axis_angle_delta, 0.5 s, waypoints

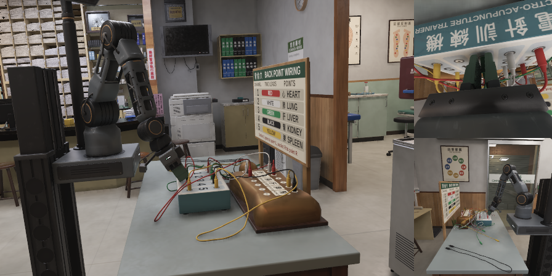R 355 -235 93, 50 0 -87, 0 100 0, 11. Base. Camera 323 -1284 390, 11 98 -16, 99 -12 -6

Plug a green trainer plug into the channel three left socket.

position: 0.0 0.0 0.0; rotation: 0.40 -0.91 0.09 0.1; gripper: 2.2
base: 0.0 0.0 0.0
